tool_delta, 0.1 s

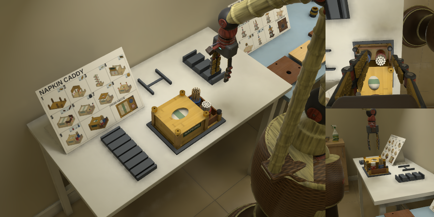R 242 1192 1244, 0 100 2, 63 2 -78, 54. Base. Camera 1447, 0 75 66, 100 0 0

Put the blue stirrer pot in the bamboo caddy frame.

done
